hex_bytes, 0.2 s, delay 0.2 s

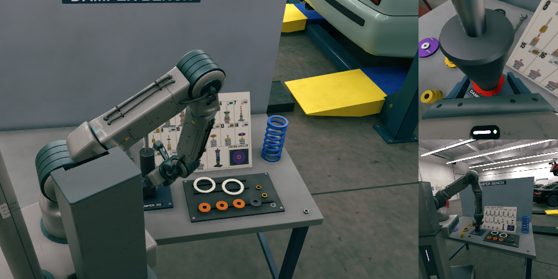R -151 956 991, -57 71 42, 59 0 81, 87. Base. Camera 1053, 4 62 79, 100 -6 0

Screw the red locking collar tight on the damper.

7FC800802AA3806561363800800800
